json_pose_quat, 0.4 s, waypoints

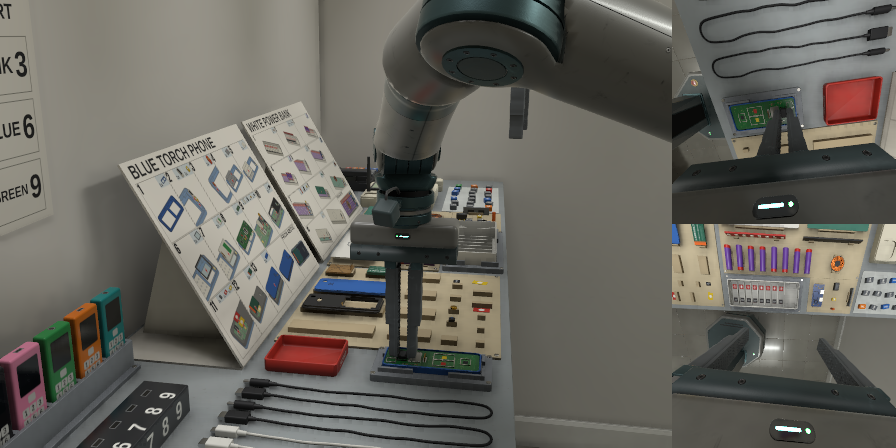R 451 -435 234, 0 0 -100, 0 -100 0, 128. L 540 173 28, 0 1 -100, 99 10 0, 11. Base. Camera 358 997 412, 30 -92 -26, -95 -31 -1
{"right": {"position": [0.451, -0.435, 0.234], "rotation": [0.001, -1.000, 0.000, 0.001], "gripper": 0.128}, "left": {"position": [0.540, 0.173, 0.028], "rotation": [0.002, -0.669, -0.743, -0.002], "gripper": 0.011}, "base": [0.000, 0.000, 0.000]}

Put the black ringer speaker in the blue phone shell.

{"left": {"rotation": [0.002, -0.669, -0.743, -0.001], "gripper": 0.026}}
